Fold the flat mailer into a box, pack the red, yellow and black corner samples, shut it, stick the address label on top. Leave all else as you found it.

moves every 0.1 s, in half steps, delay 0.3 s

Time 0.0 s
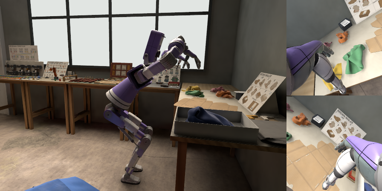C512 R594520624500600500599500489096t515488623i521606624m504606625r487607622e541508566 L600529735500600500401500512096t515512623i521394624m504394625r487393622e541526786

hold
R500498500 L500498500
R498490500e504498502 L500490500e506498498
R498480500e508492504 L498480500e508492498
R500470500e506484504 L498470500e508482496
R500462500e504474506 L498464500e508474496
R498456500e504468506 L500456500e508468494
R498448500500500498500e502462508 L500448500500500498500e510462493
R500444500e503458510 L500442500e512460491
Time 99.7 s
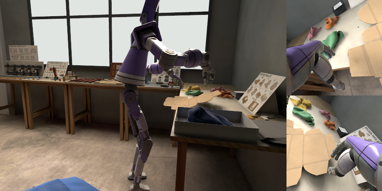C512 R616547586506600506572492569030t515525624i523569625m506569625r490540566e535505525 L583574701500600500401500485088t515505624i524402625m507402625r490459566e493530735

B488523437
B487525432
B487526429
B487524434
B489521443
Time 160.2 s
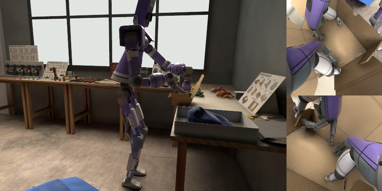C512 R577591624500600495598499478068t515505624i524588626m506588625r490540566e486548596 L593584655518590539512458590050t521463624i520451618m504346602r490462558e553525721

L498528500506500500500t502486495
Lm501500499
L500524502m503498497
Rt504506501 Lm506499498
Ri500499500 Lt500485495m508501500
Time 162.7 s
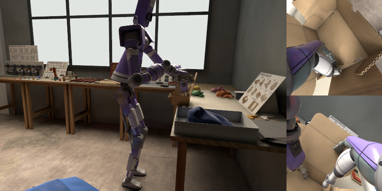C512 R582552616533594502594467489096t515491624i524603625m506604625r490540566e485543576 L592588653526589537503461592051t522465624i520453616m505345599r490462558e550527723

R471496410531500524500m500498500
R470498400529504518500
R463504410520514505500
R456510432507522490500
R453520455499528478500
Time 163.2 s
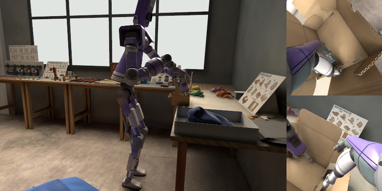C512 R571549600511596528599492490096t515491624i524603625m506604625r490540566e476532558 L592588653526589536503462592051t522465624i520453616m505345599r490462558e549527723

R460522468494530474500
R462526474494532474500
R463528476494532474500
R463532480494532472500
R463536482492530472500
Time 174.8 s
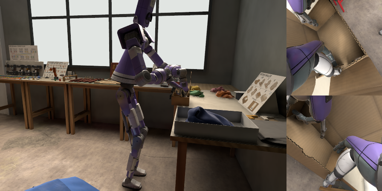C512 R568582614492596472597501477093t515492624i524600625m508599625r490541565e500539574 L592588653527589536503461592052t522465624i520453616m505343596r490462558e549527723

R501506490494506502500t500501500m499498500
R501506486492508502500
R501506486492508502500
R501508486494508502500
Lt501485495m498507509
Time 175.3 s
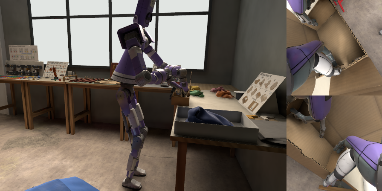C512 R568583613491595470597501474091t515493624i523599625m510598625r490541565e501540575 L592588653527589537503461592052t522465624i520453616m505343596r490462558e549527723

Lm498506508
Lm498505507
Lt500484495m500506508
Lm503507510
Lt499484495m505509512
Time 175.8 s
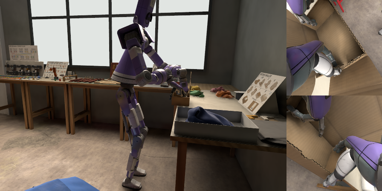C512 R568583613490594468596500473091t515492624i524599625m511598624r490541565e501540576 L591588653527589537504461592053t522465624i520453616m502342595r490462558e550527722

R500512492
R498518492
R498522492
R498524492
R500524492
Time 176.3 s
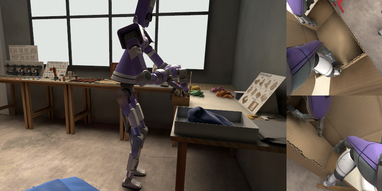C512 R568584613491594468596500473092t514492624i524599625m511598624r490541565e501540576 L591588653527589536504461592052t522465624i520453616m502343597r490462558e550527722

R500524492
R497526490
R495530490
hold
R495528488
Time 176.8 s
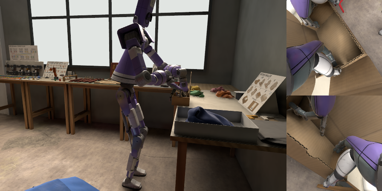C512 R569586613492594467596499473092t514491623i524599625m510597625r490541564e500540577 L591588653527589536504461592052t522465624i520453616m502343597r490462558e549527722

R495526486502504506500
R495524486
R497514486
R497504488504504504500
R499494490e501494488
R500486492506502502500
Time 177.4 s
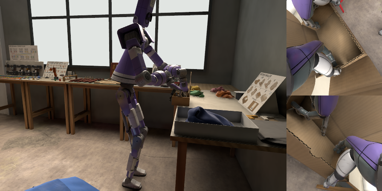C512 R568587614491594466596499473092t513491623i524599625m508598625r490541564e501541578 L591588653527589536504462592052t521465624i520453616m502343597r490462558e550527722

R500480498508496500500
R500480506510494497500
R498488506508496500500t500499500i500504500m498505500
R500496502t500502500i500498500m498499500
R502500500500500500500i500497500
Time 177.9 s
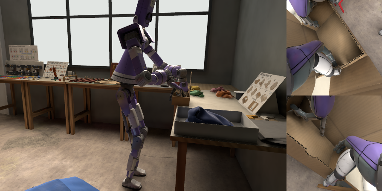C512 R568583613492595470597501476090t515493624i524599625m508597625r490541565e500539575 L591588653527589536504462592052t521465624i520453616m502343598r490462558e549527722

hold
Rt500501501
hold
R500502498
R502504494498504502500
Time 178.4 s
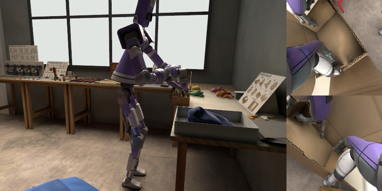C512 R568582614493596472597500477088t515494624i523597625m507597625r490541565e500539574 L591588653527589536504462592052t521465624i520453616m502343598r490462558e549527722

R501508488494508502500
R501508484492510502500
R501508482492508502500
R503506486496506502500
hold
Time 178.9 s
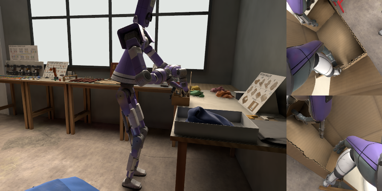C512 R568583613491595470597501474089t515493624i524597625m507597625r490541565e501539575 L591588653527589536504462592052t521465624i520453616m502343598r490462558e549527722

hold
hold
R500512492
R500518492
R500524492
R500524492
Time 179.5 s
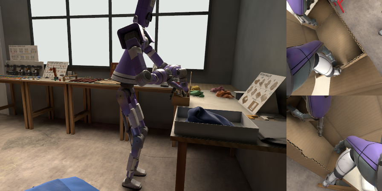C512 R568583612490594468596501473089t516492624i524597625m509596625r490541565e501539576 L591588653527589536504462592052t521465624i520453616m502343598r490462558e549527722

R500524492
R500526494
R498532494
R498536494
R496538494
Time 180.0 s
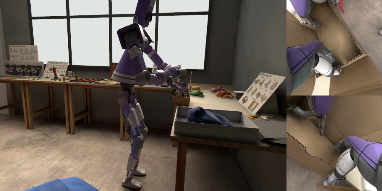C512 R568585612491594468596500473089t514492624i524597625m509596625r491541564e500540576 L591588653527589536504462592052t521465624i520453616m502343598r490462558e549527722

hold
R496536492
R496534492
R498526494
R498516496
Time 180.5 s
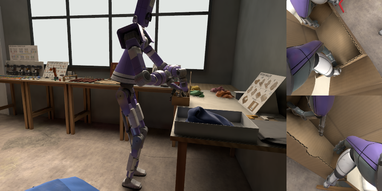C512 R568586612493594467596497472090t513491624i524597625m509595625r491541564e500540577 L591588653527589536504462592052t521465624i520453616m502343598r490462558e549527722

R500506498504500508500
R500496500504498506500 Lt502484495m503501501
R500488504508494502500 Lm505499498
R500480508510492499500e501490484 Lm508497495
R500486508 Lt501484495m510495492
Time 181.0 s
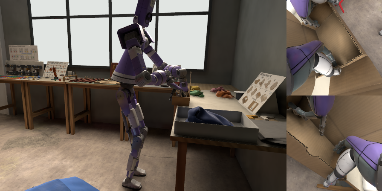C512 R568585613491594468596500473089t514493624i524597625m508597625r490541565e500540576 L591588653527589536504462592052t521465624i520453616m502343597r490462558e549528723

Lt500484495m511495492
R500502500 Lm512497494
hold
hold
R504506494496496502500 L498514504512500501500
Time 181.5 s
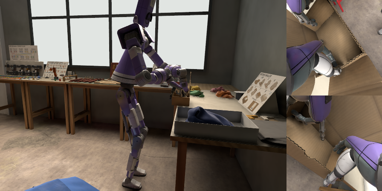C512 R568582614493596472597501477087t515494625i524597625m507597625r490541565e500539574 L591588653527589538504460591056t522465624i520453616m510337588r490462558e550527722

R505508488494492502500 L498514504514500501500
R505506486494498502500
R501504486496506500500 Lt501484495m487512517
R499502486496512500500 Lm485512517
R499502486496512500500 L500516508512500501500t500484495m485513517
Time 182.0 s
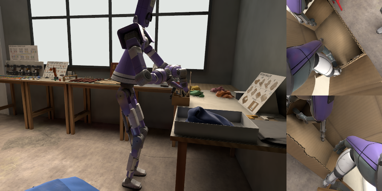C512 R568583613493595469598501480088t516493625i524597625m507596625r490541565e501538573 L591588653527588540504458591056t522465624i520452616m512336585r490462558e550527721

R500500492498508500500 Lm486514516
Lt499484495m491514516
R500502494t500498499i500502500m497504500 Lm499513516
Rt500497499i500505500
hold
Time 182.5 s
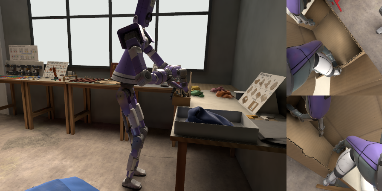C512 R568583611491594468597500474088t515495625i524597625m509598625r490541565e501539574 L591588653527588539506458591054t522465624i520452616m495341593r490462558e550527721

Rt500498500i500503500m497504501r500499501
Rm497505500
Rm496505500
R503502490m495505500
R505502490500500500500
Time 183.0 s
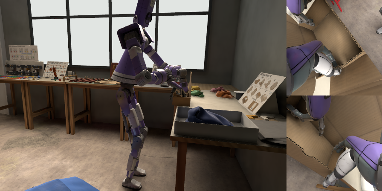C512 R568583611491594467597500474096t515491624i524603625m510600625r490540565e501539574 L591588652527588539505459591053t522465624i520452616m495341593r490462558e550527721

R505502490m494505500
Rm494505500
R502500500500500500500m493505500 L502500500500500500500
hold
Rm494503499 Lt501485495m513504506
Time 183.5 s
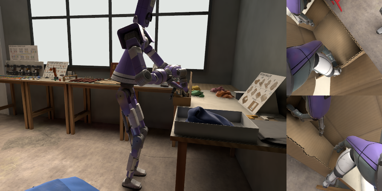C512 R568583611492594468597500476096t515491624i524603625m509602625r490540566e501539574 L591588652527588539505458591053t522465624i520452616m494341593r490462558e550527721

R500500498 L500506502t502485495m515501502
Rm498500500 Lm515501502
Lt503485495m515503503
Rm499499500 Lm515504504
R500502494 L495516510514500501500t504486495m515505505
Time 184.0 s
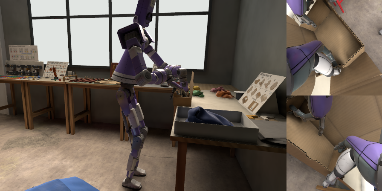C512 R569583611492594468597500476096t515491624i524603625m503606625r490540566e501539573 L592587652527589536505461592050t521464624i520452617m502346601r490462558e550527722

R499502490498504500500m500498500 L493524516524500503500
R499506488m500498500 L491528519526500504500t503486495m498502502
R502512492m500498500 Lm497502502
R502518494m500498501 Lm497502502
R502520496500504502500m499498501 Lt504486495m500507508
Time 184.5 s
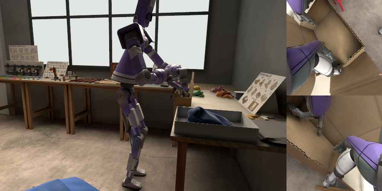C512 R569583610492594467597500475096t515491624i524603625m505605625r490540566e500538573 L592587652527588539503459591053t521464624i520451617m505342597r490462558e550527721

R502520496m499498501 L495526514m503512513
R502518496 Lm507514515
R500520496m498498500r500500501
R500524494500502504500
R500526494t501503501
